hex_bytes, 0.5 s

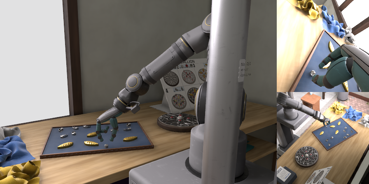R -111 331 786, -2 100 0, -100 -2 -6, 11, tips 13 23 104, 13 56 105, 6 37 62. Base. Camera 373, 0 21 98, 100 0 0

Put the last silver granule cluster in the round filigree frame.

8068008357F78047E8DCC800800800800800800800800800800800800
